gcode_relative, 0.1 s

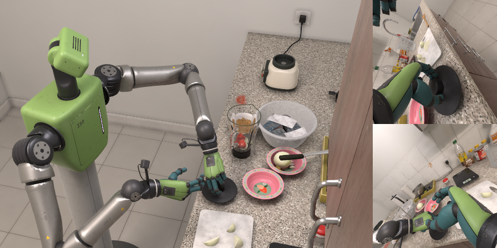R 528 -4 221, 14 96 -26, 99 -15 -1, 55, tips 15 12 124, 23 82 126, 6 82 125, -10 40 66, -22 39 60. L 568 137 38, 35 11 -93, -34 94 -1, 52, tips 15 -13 124, 24 -80 125, 6 -80 125, -10 -40 66, -21 -39 59. Camera 998 -985 1388, -34 68 -65, 90 43 -2

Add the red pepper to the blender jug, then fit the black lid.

T1 G91 G1 X0.0 Y0.0 Z0.0 A0.0 B0.0 C0.0 S55.4
T2 G91 G1 X0.3 Y-0.1 Z-0.8 A0.0 B0.0 C0.0 S51.9
